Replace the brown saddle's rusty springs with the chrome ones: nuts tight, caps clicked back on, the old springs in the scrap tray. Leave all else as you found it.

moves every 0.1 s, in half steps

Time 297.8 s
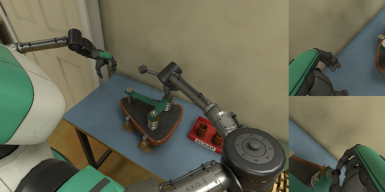C543 R530628400502600505539494592003t518533606i518559608m506545563r490543556l478542551e552572296 L460623428500600500429500429050t515486624i524421626m507421625r490460566l478461560e359584394

Rt500503499i500496498
Rt500499500i500501500
hold
Rt500498500i500502500
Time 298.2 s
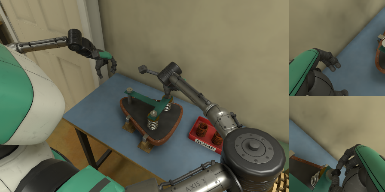C543 R530628400502600505539494592005t518532606i518560608m506545563r490543556l478542551e552572296 L460623428500600500429500429050t515486624i524421626m507421625r490460566l478461560e359584394

Rt500497500i500502500
Rt500497500i500503500
Rm500500501
Rt500500499m500499505r500499502l500500503
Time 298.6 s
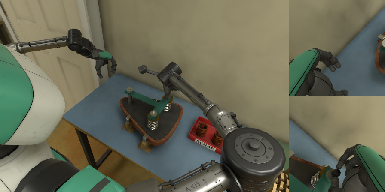C543 R530628400502600505539494592010t518529606i518564608m506544563r490543556l478542551e552572296 L460623428500600500429500429050t515486624i524421626m507421625r490460566l478461560e359584394

Rt500501500m500498507r500498506l501498505
Rm500499507r500498504l501497505
R499494498m500500506r500498506l501498505
R499486498m500501504r500499505l500500503
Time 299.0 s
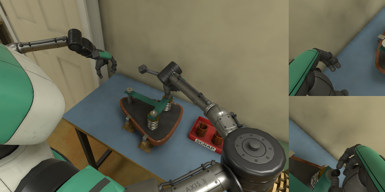C543 R530627400502600505539494592008t518530606i518564608m506543572r490541562l479539557e552572295 L460623428500600500429500429050t515486624i524421626m507421625r490460566l478461560e359584394

R497482499i499500499m500501503l500500502
R497482499l500500502
R498488501m500500501r500500501
R500494500r500500501
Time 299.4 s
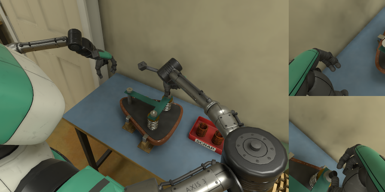C543 R529624400502600506539494592009t518530606i518564608m506544574r490540565l479539559e551571295 L460623428500600500429500429050t515486624i524421626m507421625r490460566l478461560e359584394

hold
hold
Rt500504500i501496500
Rt500505500i501495500
hold
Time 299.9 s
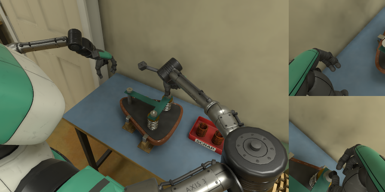C543 R530624400502600505539494592003t518534606i518560608m506544574r490540566l479539560e551571295 L460623428500600500429500429050t515486624i524421626m507421625r490460566l478461560e359584394

Ri500495500
Ri500495500
Rt499501500i500495500
Rt500502500i501495500
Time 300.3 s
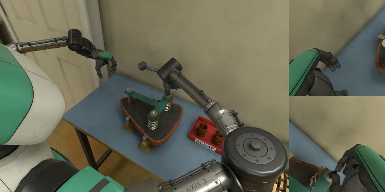C543 R530624400502600505539494592000t518536606i519555608m506543574r490540566l479539560e551571295 L460623428500600500429500429050t515486624i524421626m507421625r490460566l478461560e359584394

Rt500503500i501495500
R500500500t500503500
Rt500503500
Rt500504500
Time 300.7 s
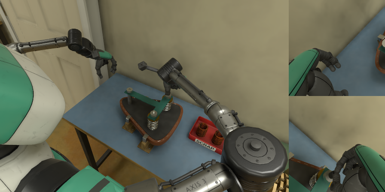C543 R530624400502600505539494592000t518539607i519552608m506543574r490540566l479539560e551571295 L460623428500600500429500429050t515486624i524421626m507421625r490460566l478461560e359584394

Rt500505500
R499502498t500501499i500498499
R499506498t500502498i500497498m500500498r500500498l500500498
R502508499m500500497r500500497
